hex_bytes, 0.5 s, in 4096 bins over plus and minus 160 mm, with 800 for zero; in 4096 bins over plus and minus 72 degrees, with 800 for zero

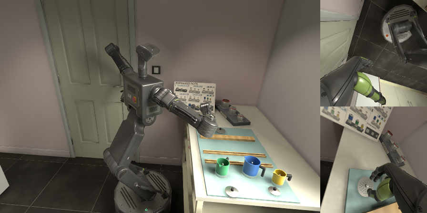R 361 724 1230, 0 100 1, 57 0 82, 27, tips 15 26 124, 24 67 125, 7 68 125, -10 40 66, -22 40 59. L -321 623 1539, -52 30 -80, -3 -94 -33, 96, tips 15 12 123, 21 -106 124, 4 -106 125, -13 -107 122, -28 -104 102. Base. Camera 785, 1 42 91, 100 -2 0

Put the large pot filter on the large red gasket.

8007FA94A800800800D728078557FA7FA7BF8017FA7AB7FA80180180F800800800800800800800800800000800800800800800800800800800800800800800800800800800800
